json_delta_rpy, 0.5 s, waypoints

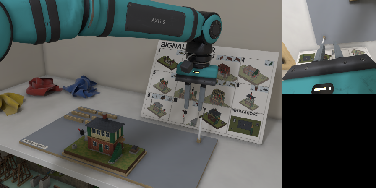R 690 -413 132, -3 1 -100, 2 100 1, 28. Camera -62 -475 450, 89 27 -36, 29 -96 2

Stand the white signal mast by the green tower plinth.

{"arm": {"position": {"x": 11.0, "y": -27.8, "z": -13.3}, "rotation": {"roll": -0.4, "pitch": -1.6, "yaw": -7.6}}}
